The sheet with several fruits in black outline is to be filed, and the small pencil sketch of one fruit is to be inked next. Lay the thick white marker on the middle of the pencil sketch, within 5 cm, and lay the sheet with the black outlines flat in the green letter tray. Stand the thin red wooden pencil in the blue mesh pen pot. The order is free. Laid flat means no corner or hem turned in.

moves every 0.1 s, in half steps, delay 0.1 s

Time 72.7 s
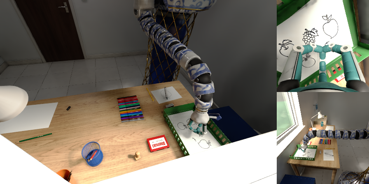C542 R593660343509595470431484429000t500492633i506503634m493503633e568580427

R499512502e500522500
Re503512499
hold
hold
hold
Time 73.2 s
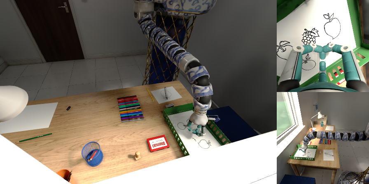C542 R593663343509595470431484429000t500492633i507503633m493503633e568585427

hold
R501510503
R499522502
R499530504
R497530503
R499522502
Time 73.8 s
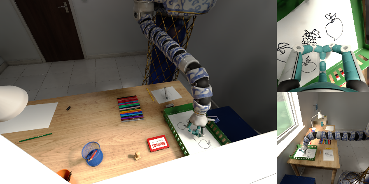C542 R593666343509595471431484429000t500492633i507503633m494503633e568586427

R500514500500500500500
R500506500i496498497
Rt500504498i493496495m506496496
Rt500506497i491495493m509495494
hold
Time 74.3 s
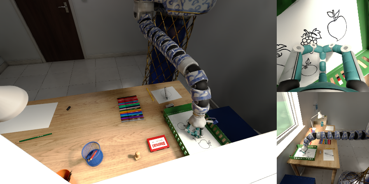C542 R593669343509595471431484429000t500493632i506503633m494503632e567586425

R501504503i491495494
hold
hold
Ri490495494m509495495
R500504506
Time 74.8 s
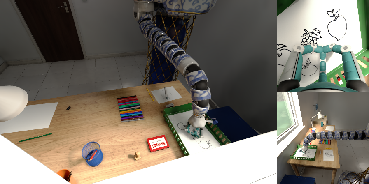C542 R593669343509595471431484429000t500493632i506503633m494503632e567586425

R500504511e515508512
R499504514
R498504516
R497504514
hold
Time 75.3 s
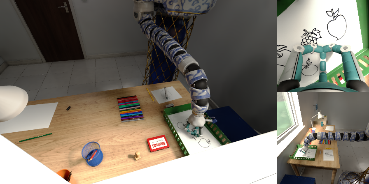C542 R592669345509595471431485429000t500493632i506503633m495503633e569586428

hold
R499504502
hold
hold
R499482504t500505497
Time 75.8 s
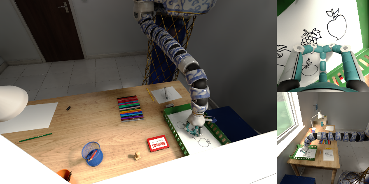C542 R592669345509595471431484429000t500493632i506503633m495503633e570586429

R500460504498502499500t500498499i498499496m501499497
R498440510496502499500t500486501i511507499m488507500e513472527
R497430518496500499500t500481501i520512499m480512500e515474534
R493432528496500499500t500480502i520512501m480512501e515478543
R490436535t500487501e510482545
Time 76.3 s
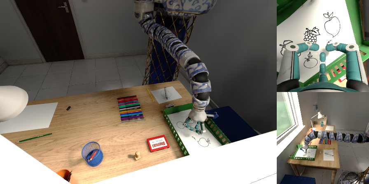C542 R592659347510595469431484430028t500477633i519511632m481511633e572582433

R487440542497500501500e509484553
R486432546497500501500e511486554
R486428551497500501500t500500499
R486426552498500499500
R486434546
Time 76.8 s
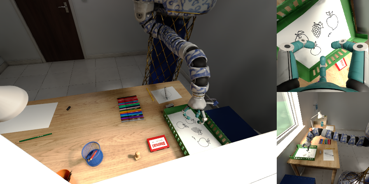C542 R589645356510594467431483430048t500468634i528516633m472516633e574579444

R490450537497500501500
R492468525
R495478517
R495480513
R497480514500502500500
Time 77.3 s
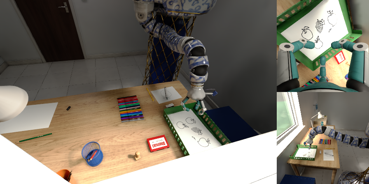C542 R587635362510593465431482430048t500468633i528516633m472516633e573576453

R494476510e484512502
R495476513e469534496
R496476516498500499500e457546496
R497474525e448544496
R496470526e444534495
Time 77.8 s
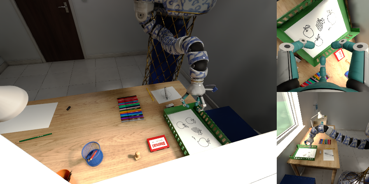C542 R586630365510593464430481431048t500468633i528516633m472516633e569580453

R496478520e457520494
hold
R500498504
hold
hold
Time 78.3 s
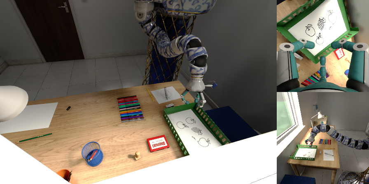C542 R585627368510593464430481431048t500468633i528516633m472516633e562585453

hold
hold
R499498502
R499498504
hold
hold
R499496502
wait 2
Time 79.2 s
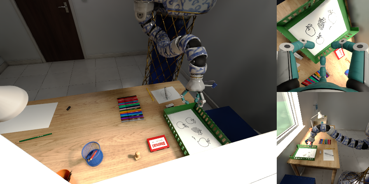C542 R585627368510593464430481431048t500468633i528516633m472516633e561585453

hold
hold
hold
hold
hold
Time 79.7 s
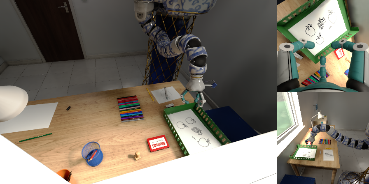C542 R585627368510593464430481431048t500468633i528516633m472516633e561584453

hold
hold
hold
hold
hold
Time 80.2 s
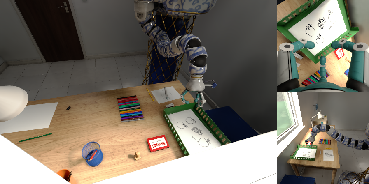C542 R585627368510593464430481431048t500468633i528516633m472516633e561584453

done
